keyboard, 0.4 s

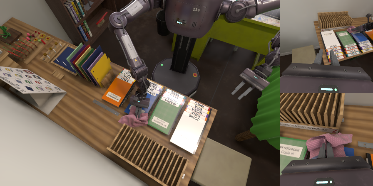R -82 907 283, -18 73 -66, -96 0 27, 4. L 418 715 316, -60 62 -51, -65 -1 76, 24. Base. Camera 950, -7 90 43, 100 8 0

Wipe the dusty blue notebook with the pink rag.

R> d32 w1 x4
